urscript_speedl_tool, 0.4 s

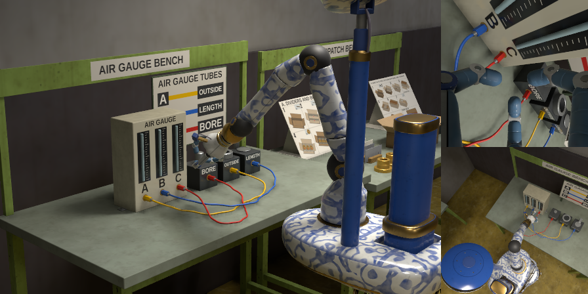R -77 638 2222, -58 60 55, 38 -40 84, 36, tips 0 -26 132, 22 13 133, -23 13 132. Base. Camera 1671, 0 26 97, 100 0 0

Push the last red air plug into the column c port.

halt
